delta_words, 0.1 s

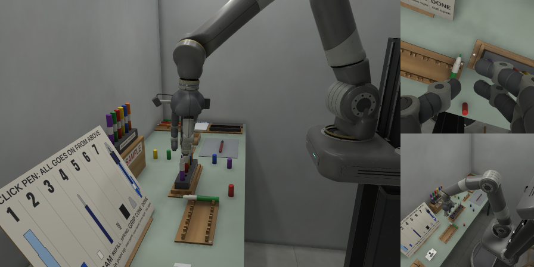R -49 334 875, -8 100 0, -15 -1 99, 16, tips 0 -21 175, 30 18 178, 0 19 178, -30 124 157. Base. Camera 522, 0 32 95, 100 1 0

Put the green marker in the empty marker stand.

R left 1 down 39 near 16 tipaway 6 cw 9 tipright 9 open 1t500500500i500500500m500500500r500500501 B500500500
